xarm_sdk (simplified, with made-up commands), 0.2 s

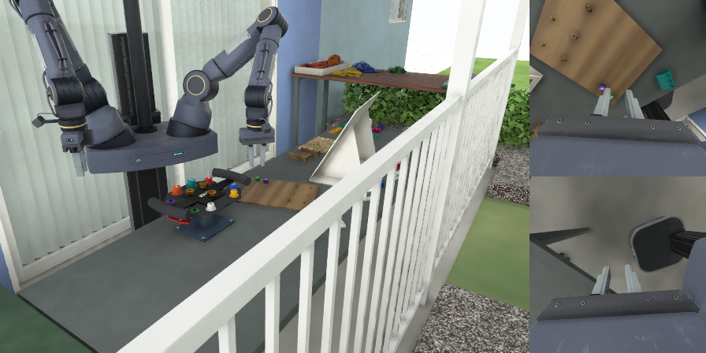R 321 -261 159, 0 0 -100, -96 28 0, 27. L 361 280 97, 0 -1 -100, -20 -98 1, 27. Base. Camera 1523 -305 597, -81 43 -39, 47 88 0
right.set_servo_cartesian([321.2, -261.0, 158.7, 179.9, 0.1, -106.3])
right.set_gripper_position(206)
left.set_servo_cartesian([361.0, 279.6, 97.4, 179.7, -0.2, -11.6])
left.set_gripper_position(205)
base.move(0.0, 0.0, 0.0)

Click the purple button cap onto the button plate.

right.set_servo_cartesian([321.1, -261.1, 158.5, 179.9, 0.0, -106.3])
left.set_servo_cartesian([348.7, 315.1, 74.2, 180.1, -0.3, -7.1])
